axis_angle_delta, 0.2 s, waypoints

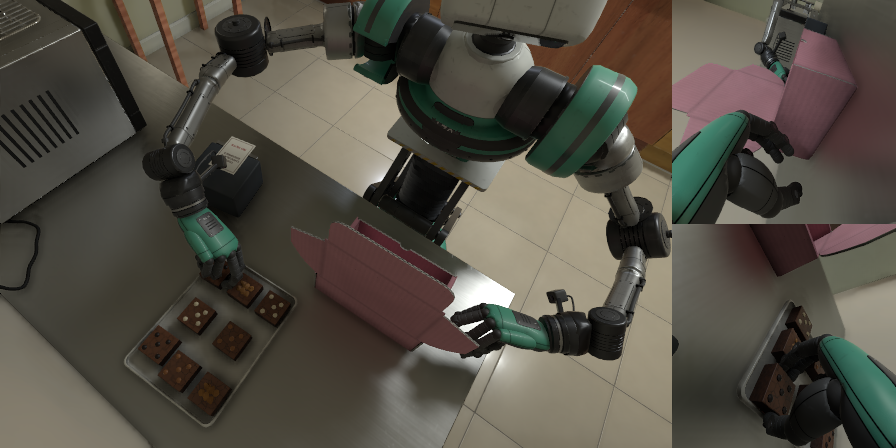R 610 -197 923, 40 4 -92, -8 100 1, 44, tips 15 18 124, 24 77 125, 6 77 125, -10 40 63, -21 39 57. L 457 239 945, 63 -33 -70, -4 89 -46, 30, tips 15 -24 124, 24 -69 125, 6 -69 125, -10 -40 66, -22 -39 60. Base. Camera 731 106 1586, -45 -24 -86, -58 81 8

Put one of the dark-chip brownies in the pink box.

right position: -0.6 -0.1 3.0; rotation: -0.02 -0.06 -1.00 0.7; gripper: 3.0; thumb: 0.0 0.7 -0.1; index: 0.0 -0.3 0.0; middle: 0.0 -0.3 -0.1; ring: 0.0 0.0 -0.4; little: 0.0 0.1 -0.3
left position: 0.0 0.0 0.0; rotation: 0.26 0.41 0.87 0.2; gripper: 3.0; thumb: 0.0 0.0 0.0; index: 0.0 0.0 0.0; middle: 0.0 0.0 0.0; ring: 0.0 0.0 0.0; little: 0.0 0.0 0.0
base: 0.0 0.0 0.0
